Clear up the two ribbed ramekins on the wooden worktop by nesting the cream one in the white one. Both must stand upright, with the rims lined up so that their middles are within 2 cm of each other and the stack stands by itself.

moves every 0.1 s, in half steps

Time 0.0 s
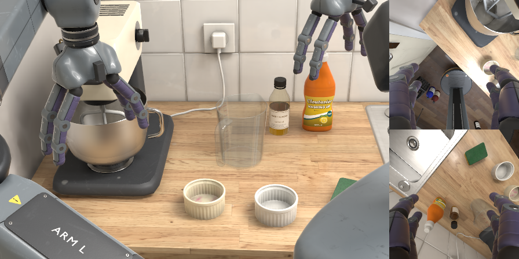C531 R574631539500600500422500438151t522413676i522587676m478587676r478413676e650596472 L452633471500600500578500562151t522588676i522412676m478412676r478588676e436584368

Lt500499500i500501500m500501500r500499500
L508504502t500491500i500509500m500509500r500491500
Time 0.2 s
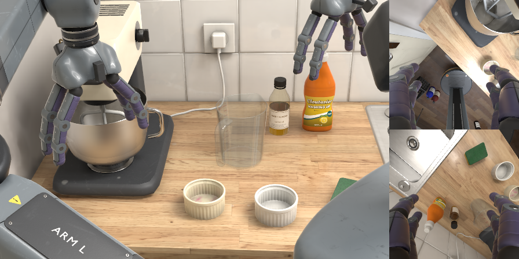C531 R574631539500600500422500438151t522413676i522587676m478587676r478413676e650596472 L452633471500600500578500562151t522587676i522413676m478413676r478587676e436584368

L519510509500502500500t500488500i500512500m500512500r500488500
L539520518500504500500t500489500i500511500m500511500r500489500
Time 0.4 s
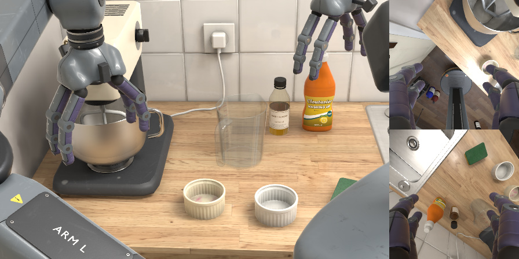C531 R574631539500600500422500438151t522413676i522587676m478587676r478413676e650596472 L455634473500600500579500562135t522577676i522423676m478423676r478577676e436585369

L561532527500506500500t500493500i500511500m500511500r500489500
L576542533500506500500t500495500i500511500m500511500r500489500
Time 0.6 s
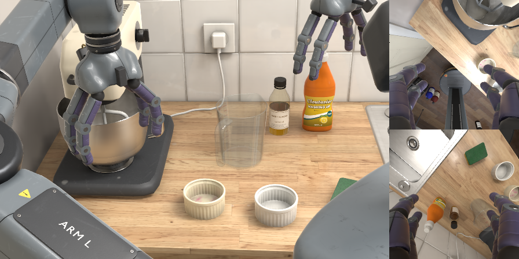C531 R574631539500600500422500438151t522413676i522587676m478587676r478413676e650596472 L463638476500600499580500560124t522573676i522429676m478429676r478571676e438585373

L580546536500506500500t500495500i500509500m500509500r500491500
L576546535500508500500t500494500i500504500m500504500r500496500
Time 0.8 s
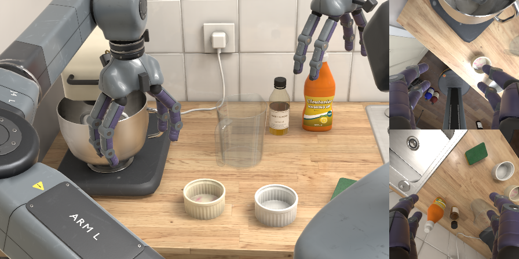C531 R574631539500600500422500438151t522413676i522587676m478587676r478413676e650596472 L472644480500600499582501558115t522569676i522435676m478435676r478565676e440587378

L574548532502508500500t500499500
L573550532502508499500t500495501i500514501m500514501r500486501e527512540
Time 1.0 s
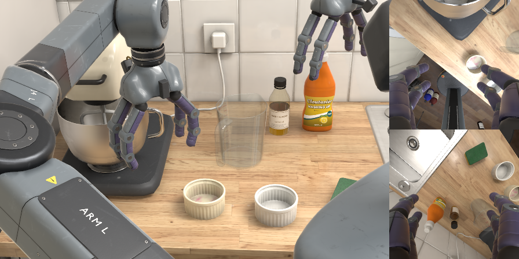C531 R574631539500600500422500438151t522413676i522587676m478587676r478413676e650596472 L480649484499600499583501555113t522568676i522435676m478435676r478565676e444589383

L573552532502508499500t500499500i500501500m500501500r500499500
L571556530500506500500t500494500i500507500m500507500r500493500
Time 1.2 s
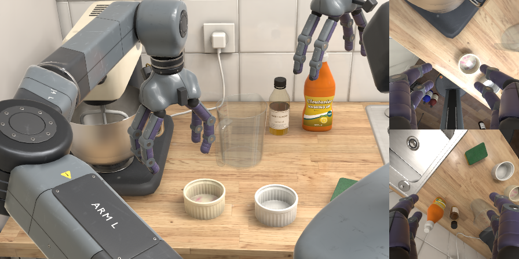C531 R574631539500600500422500438151t522413676i522587676m478587676r478413676e650596472 L486654487500600500585500553104t522565677i522442677m478442677r478558677e447590388

L565562528500506500500t500498499i500494499m500494499r500506499
L554564523502506499500
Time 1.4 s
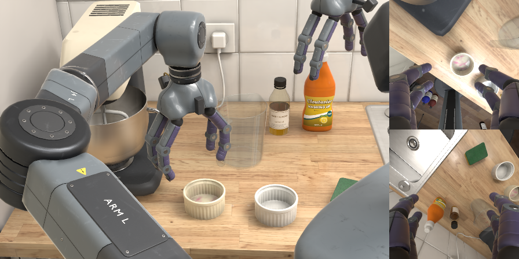C531 R574631539500600500422500438151t522413676i522587676m478587676r478413676e650596472 L493660490500600499586501551102t522563676i522441676m478441676r478559676e451593393

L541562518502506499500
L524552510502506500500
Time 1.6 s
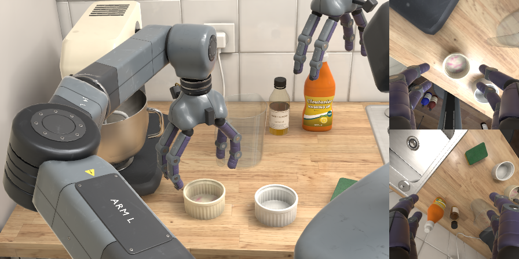C531 R574631539500600500422500438151t522413676i522587676m478587676r478413676e650596472 L498668492500600499587501549107t522563676i522437676m478437676r478563676e453596396

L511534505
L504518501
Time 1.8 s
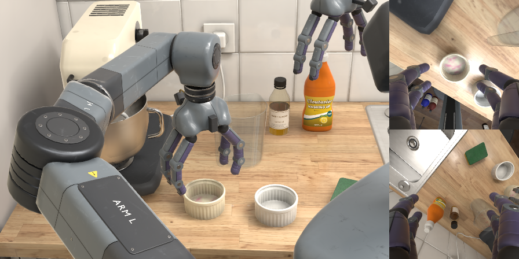C531 R574631539500600500422500438151t522413676i522587676m478587676r478413676e650596472 L500672493499600500588501548107t522563676i522436676m478436676r478564676e454598398

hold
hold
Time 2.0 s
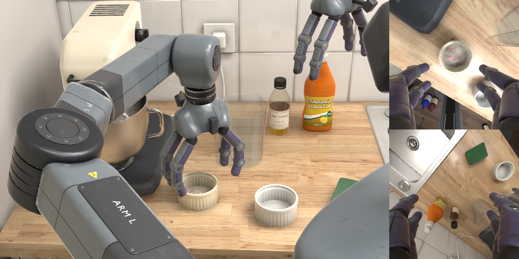C531 R574631539500600500422500438151t522413676i522587676m478587676r478413676e650596472 L500673493499600500588501548108t522563676i522436676m478436676r478564676e454598398

hold
hold
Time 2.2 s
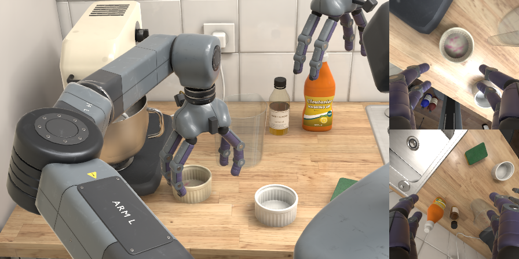C531 R574631539500600500422500438151t522413676i522587676m478587676r478413676e650596472 L500673493499600500588500548108t522563676i522436676m478436676r478564676e454598397

L497500503504508499500
L496500509506516499500
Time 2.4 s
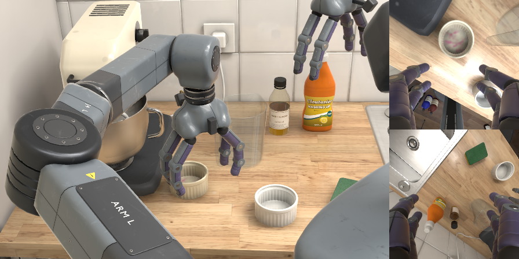C531 R574631539500600500422500438151t522413676i522587676m478587676r478413676e650596472 L500673493500600501589500546108t522563676i522436676m478436676r478564676e453598397

L492500515510522502500
L489500520512528503500
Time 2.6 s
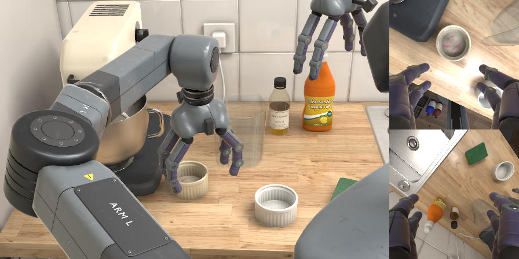C531 R574631539500600500422500438151t522413676i522587676m478587676r478413676e650596472 L498673495499600506593499536108t522563676i522436676m478436676r478564676e453599397

L489498522514532503500
L489498520514532503500
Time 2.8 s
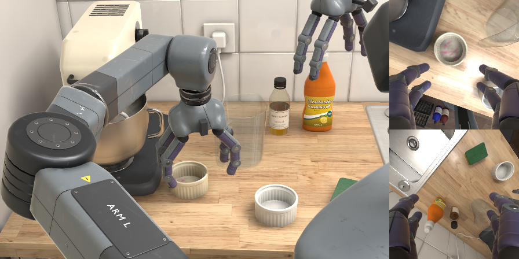C531 R574631539500600500422500438151t522413676i522587676m478587676r478413676e650596472 L497673498499600509596499526108t522563676i522436676m478436676r478564676e452599396

L489500520516532502500
L489500522516530502500
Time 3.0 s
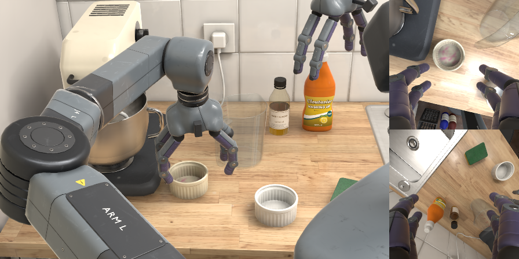C531 R574631539500600500422500438151t522413676i522587676m478587676r478413676e650596472 L497673500500599515599498514108t522563676i522436676m478436676r478564676e450600395

L487500521514530503500
L489500520514530503500
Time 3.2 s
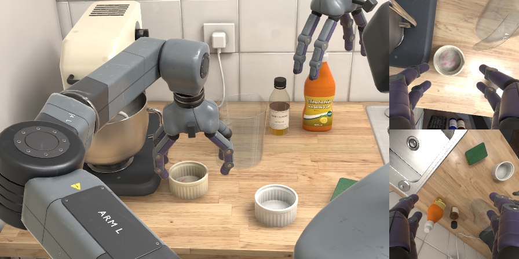C531 R574631539500600500422500438151t522413676i522587676m478587676r478413676e650596472 L495673503501598521600499499108t522563676i522436676m478436676r478564676e449601394

L492500517512524501500
L494500509508516500500e491502494
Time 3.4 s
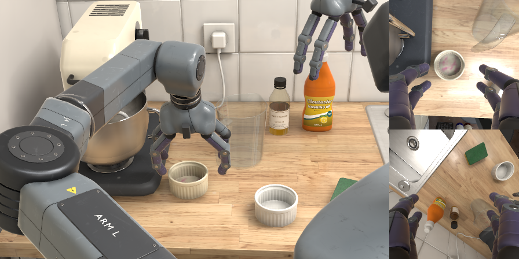C531 R574631539500600500422500438151t522413676i522587676m478587676r478413676e650596472 L494673505503597525600500491108t522563676i522436676m478436676r478564676e447602393

L497500503e499494498
Le500498500
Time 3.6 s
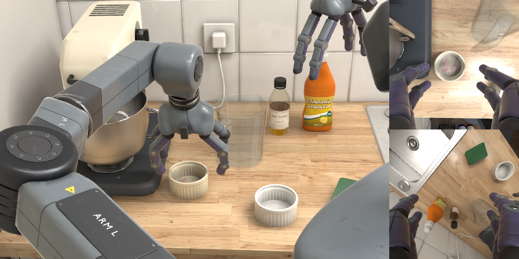C531 R574631539500600500422500438151t522413676i522587676m478587676r478413676e650596472 L494673506503597526599500489108t522563676i522436676m478436676r478564676e447601392

L500500500500500500500
hold
Lt500493500i500504500m500504500r500496500
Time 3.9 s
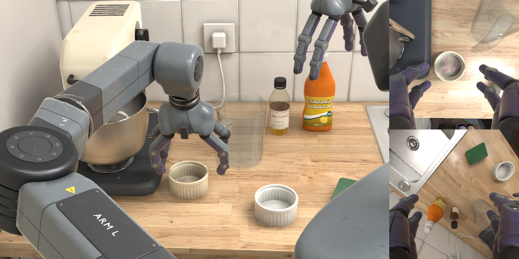C531 R574631539500600500422500438151t522413676i522587676m478587676r478413676e650596472 L494673506503597526599500489108t522563676i522436676m478436676r478564676e447601392

L497500505498500501500i500505500m500505500r500495500
L495504513496502501500t500495500i500505500m500505500r500495500
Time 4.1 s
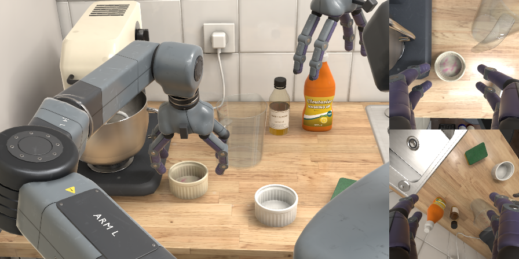C531 R574631539500600500422500438151t522413676i522587676m478587676r478413676e650596472 L493673506503597525599500489100t522558676i522439676m478439676r478561676e448601393

L495512519494504501500t500500501i500504500m500504500r500496500
L491518520494504501500t500490500i500518500m500518500r500482500
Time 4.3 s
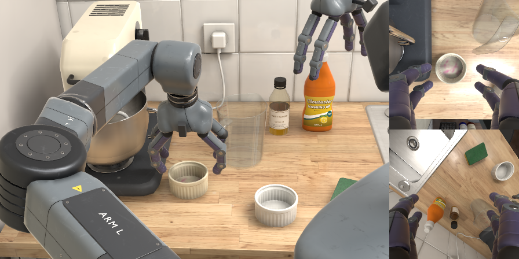C531 R574631539500600500422500438151t522413676i522587676m478587676r478413676e650596472 L493674508503597523599500487096t522557676i522442676m478442676r478558676e450603395

L491524519492502500500t500502500i500502500m500502500r500498500
L495528513491502502500t500492499i500515499m500515499r500485499
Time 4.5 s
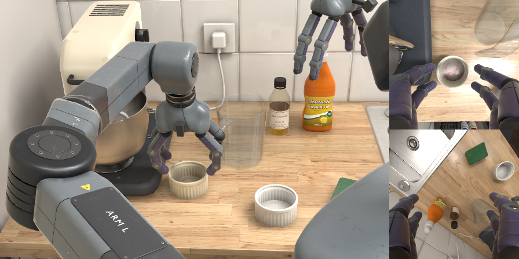C531 R574631539500600500422500438151t522413676i522587676m478587676r478413676e650596472 L492677510503598520599500486082t522552676i522451676m478451676r478549676e452605398

L499530506t500504500i500493500m500493500r500507500
L497530503i500493500m500493500r500507500
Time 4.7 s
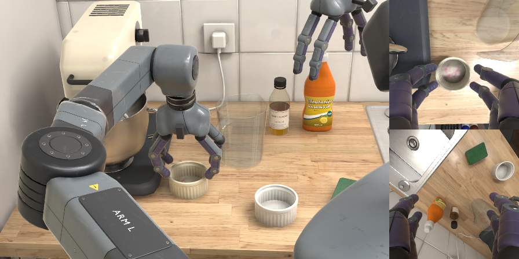C531 R574631539500600500422500438151t522413676i522587676m478587676r478413676e650596472 L492679511503598517599500486080t522552676i522453676m478453676r478547676e454607400

L498532501500500500500t500505500m500490500
L500532500
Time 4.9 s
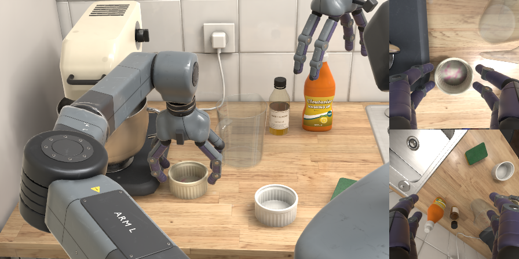C531 R574631539500600500422500438151t522413676i522587676m478587676r478413676e650596472 L491684511502599517599500486092t522556676i522445676m478445676r478555676e454608400

L500522500
L500512500
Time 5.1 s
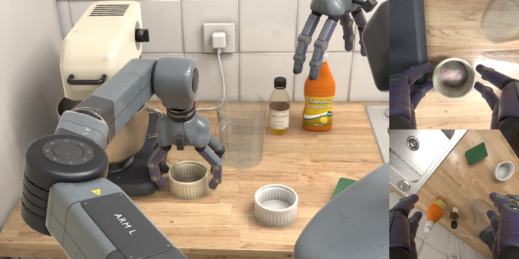C531 R574631539500600500422500438151t522413676i522587676m478587676r478413676e650596472 L491686511502599517599500486093t522556676i522444676m478444676r478556676e454610401

hold
L500502498
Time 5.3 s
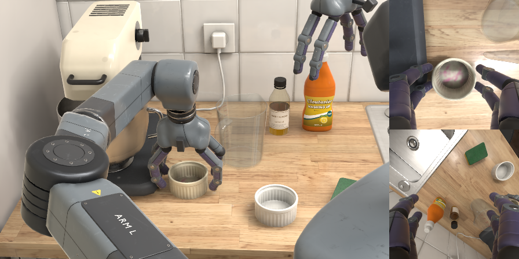C531 R574631539500600500422500438151t522413676i522587676m478587676r478413676e650596472 L491687511502599517599500485094t522557676i522444676m478443676r478556676e454610401

hold
hold
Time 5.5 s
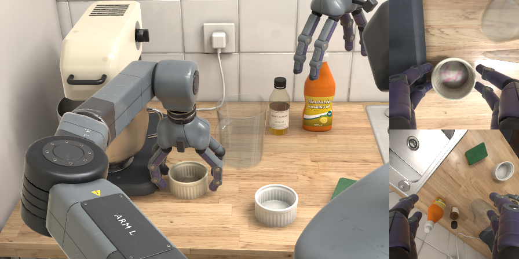C531 R574631539500600500422500438151t522413676i522587676m478587676r478413676e650596472 L491687511502598517599500486094t522557676i522444676m478443676r478556676e454610401

Lt500496500i500504500m500505500r500496500
Lt500495500i500505500r500495500
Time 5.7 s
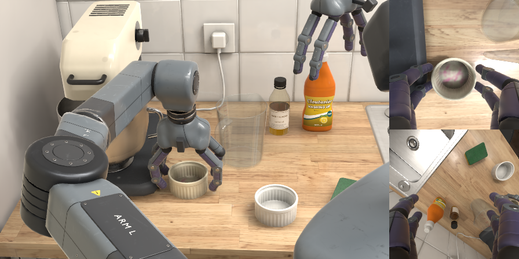C531 R574631539500600500422500438151t522413676i522587676m478587676r478413676e650596472 L491687511502598517599500486090t522555676i522445676m478445676r478555676e454610401

Lt500495500i500505500m500505500r500495500
Lt500495500i500505500m500505500r500495500
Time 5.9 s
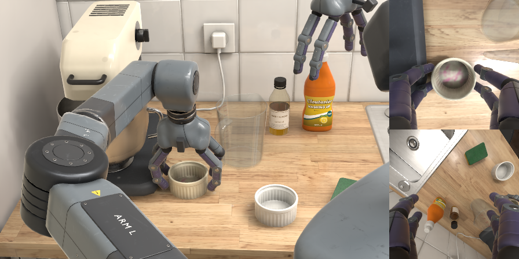C531 R574631539500600500422500438151t522413676i522587676m478587676r478413676e650596472 L491687511502598517599500486084t522551676i522448676m478448676r478552676e454610401

Lt500495500i500505500m500505500r500495500
Lt500495500i500505500m500505500r500495500
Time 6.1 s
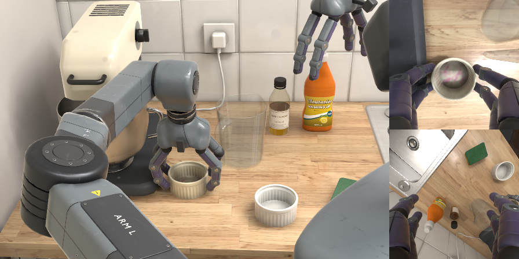C531 R574631539500600500422500438151t522413676i522587676m478587676r478413676e650596472 L491687511502598517599500486078t522548676i522451676m478451676r478549676e454610401

Lt500495500i500505500m500505500r500495500
Lt500495500i500499500m500505500r500495500
Lt500499500i500501500m500501500r500499500
